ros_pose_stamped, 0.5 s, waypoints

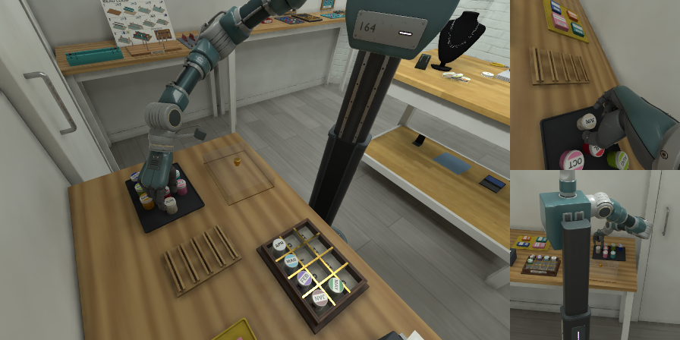R 505 -327 64, -1 1 -100, 92 40 0, 32, tips 15 14 124, 15 79 125, 6 44 74, -10 40 66, -22 39 59. Base. Camera 735 96 586, -61 -38 -69, -56 83 4
pose: {position: {x: 0.5051, y: -0.3272, z: 0.0639}, orientation: {x: -0.550, y: -0.835, z: -0.003, w: 0.007}}
gripper: {position: 0.0321}
thumb: {thumb_x: 0.0154, thumb_y: 0.0140, thumb_z: 0.1243}
index: {index_x: 0.0154, index_y: 0.0787, index_z: 0.1252}
middle: {middle_x: 0.0064, middle_y: 0.0435, middle_z: 0.0738}
ring: {ring_x: -0.0097, ring_y: 0.0401, ring_z: 0.0660}
little: {little_x: -0.0216, little_y: 0.0392, little_z: 0.0590}
base: {forward: 0.0000, left: 0.0000, turn_left: 0.000}

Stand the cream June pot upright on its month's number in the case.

pose: {position: {x: 0.5064, y: -0.3291, z: 0.0453}, orientation: {x: -0.550, y: -0.835, z: 0.000, w: 0.002}}
gripper: {position: 0.0196}
thumb: {thumb_x: 0.0155, thumb_y: 0.0227, thumb_z: 0.1244}
index: {index_x: 0.0154, index_y: 0.0708, index_z: 0.1252}
middle: {middle_x: 0.0065, middle_y: 0.0436, middle_z: 0.0737}
ring: {ring_x: -0.0097, ring_y: 0.0402, ring_z: 0.0660}
little: {little_x: -0.0214, little_y: 0.0392, little_z: 0.0591}
